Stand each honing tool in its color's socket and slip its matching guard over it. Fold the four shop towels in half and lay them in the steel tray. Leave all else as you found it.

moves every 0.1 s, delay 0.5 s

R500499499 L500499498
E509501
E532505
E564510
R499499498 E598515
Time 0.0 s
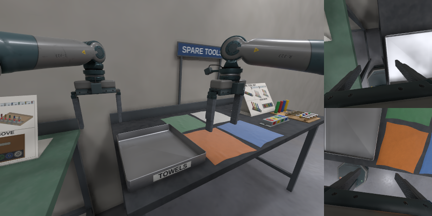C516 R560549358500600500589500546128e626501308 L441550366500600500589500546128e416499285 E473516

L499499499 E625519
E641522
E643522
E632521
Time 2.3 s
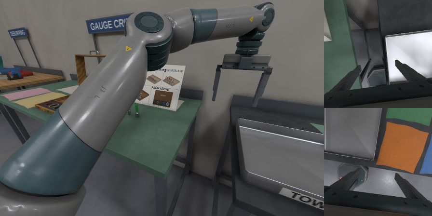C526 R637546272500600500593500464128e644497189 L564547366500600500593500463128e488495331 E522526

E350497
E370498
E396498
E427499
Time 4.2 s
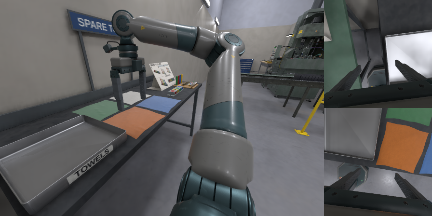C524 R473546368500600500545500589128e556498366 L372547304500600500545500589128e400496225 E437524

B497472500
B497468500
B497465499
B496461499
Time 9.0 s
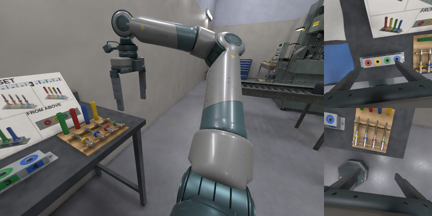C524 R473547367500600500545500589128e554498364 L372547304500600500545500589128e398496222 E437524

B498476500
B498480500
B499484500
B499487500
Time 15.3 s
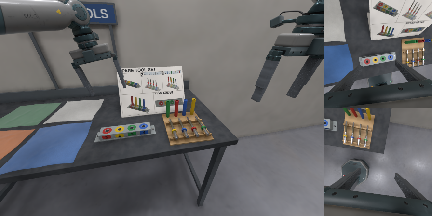C532 R592544339500600500598500520128e643496273 L441554375519598504596481520128e394498297 E489532

L452535494501500492500
L456537495502500493500
L461537495502500494500
L467533496502500495500
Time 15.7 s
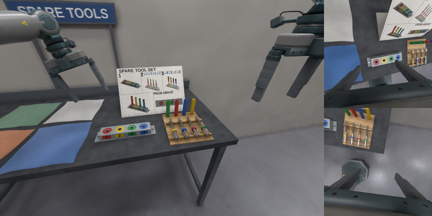C532 R592544339500600500598500520128e643496273 L422560374528596506594471521128e378506290 E489532

L473527496501499496500
L481519497e492513497
L487513497500500498500e496508498
hold
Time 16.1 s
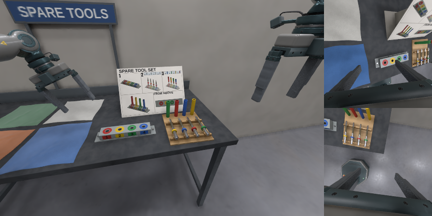C532 R592544339500600500598500520128e643496273 L406572372537593508591463520128e366516284 E489532

L497502499
hold
hold
hold
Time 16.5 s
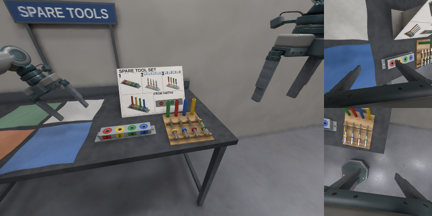C532 R592544339500600500598500520128e643496274 L398581371541591509589458520128e360524281 E489532

hold
hold
L500498498
hold
hold
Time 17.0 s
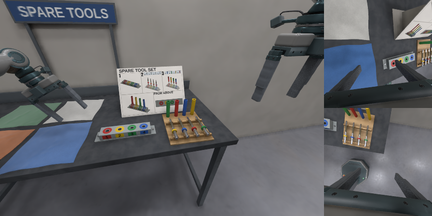C532 R592544339500600500598500520128e643495273 L396582371542591509588458519128e359525281 E489532

L500499498
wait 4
R501499499
R502500499501501501500
R503500499501502502500
R505501499501503503500
R506502500501504504500e506505495
R508503501502505504500e507507493
R509505501502505505500e509509492
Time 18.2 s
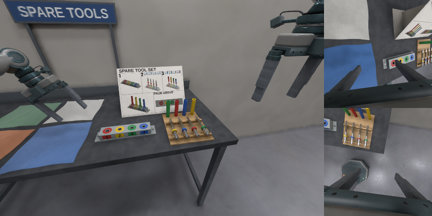C532 R592544339500600500598500520128e643495274 L396581371542591509588458519128e359525280 E489532

R510506501503506506500e511513491
R510507502503507507500e513516491
R511508503503508508500e514519490
R511509504503508509500e515521491
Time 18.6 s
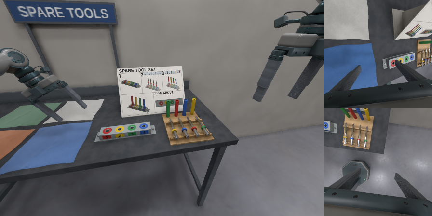C532 R594544339497600501598503517128e645498272 L396581371542591509588458519128e359525280 E489532

R511510505503508510500e516524490
R510512506503508511500e516526491
R509514506503509512500e516529491
R508515508503509513500e516532493
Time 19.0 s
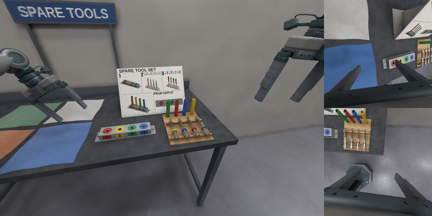C532 R597546340490599504599509511128e649502269 L396581371542591509588457519128e359525280 E489532

R506516510503509513500e515533494
R503517512503509514500e514536497
R499518513503509514500e513538500
R496519514502508515500e512540503
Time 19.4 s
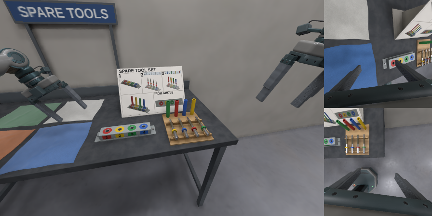C532 R600550342480598509598520502128e654510266 L396582371542591509588457519128e359525280 E489532

R491519516502507515500e510541506
R487519519502506516500
R482519521501505516500e506543514
R477518522501505516500e503542519
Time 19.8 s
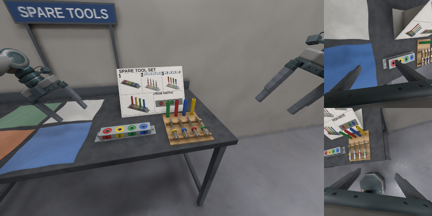C532 R603556346466593515593535493128e660522263 L396582371542591509588458519128e359525280 E489532

R472516523501504516500e501543524
R467514524501503515500
R462510525501501515500
R459507525501499514500e492538536 Le501501502
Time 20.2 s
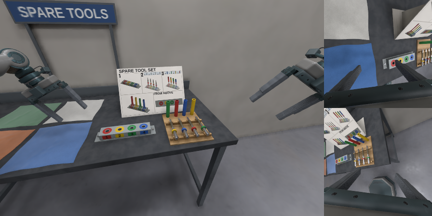C532 R600562351452585520585552486128e663535264 L396581371542591509588458519128e359525280 E489532

R456502524502497513500e489534539
R454497524503496511500e486528541
R453492522504494509500e483523543
R454488521506492507500e482517542
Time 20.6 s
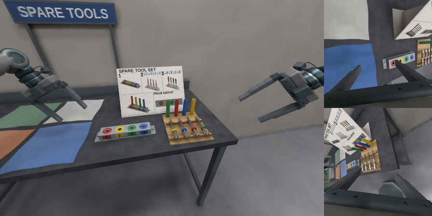C532 R592568360438575524573566483128e664549270 L396581371541591509588458519128e359525280 E489532

R455483520507490505500e479512544
R455481517508489504500e478505543
R455479515508488502500e475500545
R455481512508488500500e475495542
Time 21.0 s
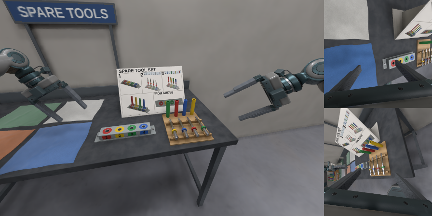C532 R578570368427564523562577485128e661561282 L396582371541591509588458519128e359525280 E489532

R455483509506487498500e473490542
R454489505503487496500e470485543
R453495500500486494500e468481543
R453502496497487491500e465479541 Le501503503
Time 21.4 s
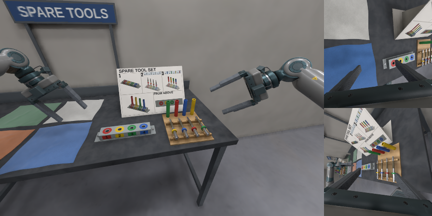C532 R563566375420557519558581497128e655565296 L396581371541591509588458519128e359525280 E489532

R454508492495487488500e464475539 Le501502502
R458513489493488486500e462470537
R463516487492489484500e462468533
R469517486492490482500e461465530
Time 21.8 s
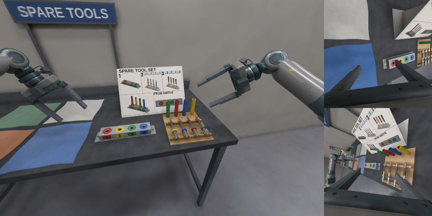C532 R548561379419557510558580511128e646562310 L396582371541591509588458519128e359525280 E489532

R475516485492492481500e462464526
R481514486493493480500e463463522
R487511488494495480500e463462519
R491508490495496480500e464461515
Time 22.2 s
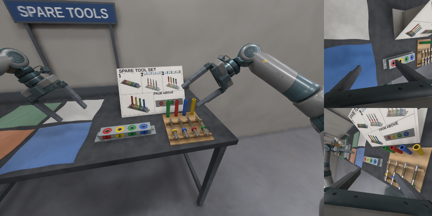C532 R533563377426567495565574517128e635554323 L396581371541591509588458519128e359525280 E489531

R496506491496497480500e465462512
R500503493497497481500e467463509
R503501494498498481500e469465506
R505499496499500482500e471465503
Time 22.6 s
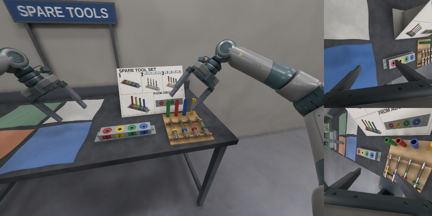C532 R524568373443580481578560518128e623542331 L396581371542591509588458519128e359525280 E489532

R507497496499501483500e472467501
R509495497500501484500e475469499
R510494498500501485500e476472499
R510493499500502486500e478474498
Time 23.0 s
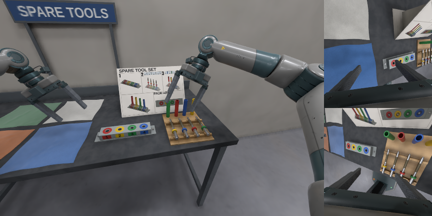C532 R522571370463589474589542519128e612530335 L396582371542591509588458519128e359525280 E489532

R510492499500502488500e479477498
R510492499501502489500e482480497
R509493499501502490500e484483497
R508493499501502492500e487486497
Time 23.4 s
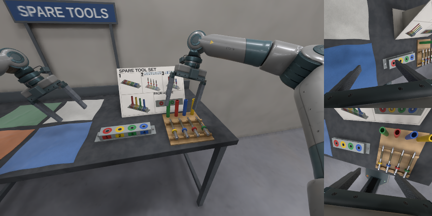C532 R524571369481594473595524518128e604518335 L396582371542591509588458519128e359525280 E489532

R507493499501501494500e488488498
R506495499501501495500e491492499
R505496499e493495500
Re494498501
